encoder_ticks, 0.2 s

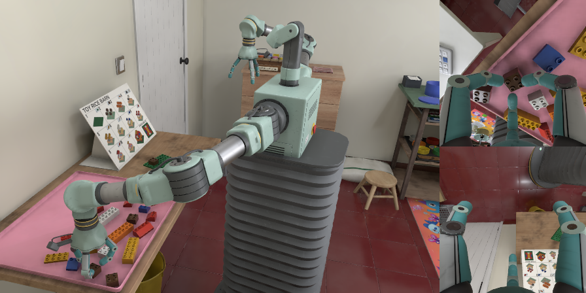R joints -14 108 41 114 -113 134 97, 327 -426 332, 0 -1 -100, 35 94 0, 142, tips 0 -82 147, 71 41 147, -71 41 147. L joints 79 84 -96 76 -112 86 -36, 370 645 25, 0 0 -100, 100 -4 0, 33, tips 0 25 132, 22 -13 132, -21 -12 132. Torso joints 396. Base. Camera -251 1230 777, 36 -83 -42, -91 -41 3
1885,3272,2517,3340,763,3574,3147,142,0,-82,147,71,41,147,-71,41,147,2944,3000,953,2912,771,3029,1642,33,0,25,132,22,-13,132,-21,-12,132,396,0,0,2048

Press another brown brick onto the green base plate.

1886,3272,2517,3340,762,3574,3147,142,0,-82,147,71,41,147,-71,41,147,2940,2998,953,2909,775,3025,1642,23,0,19,132,18,-11,132,-17,-10,132,396,0,0,2048
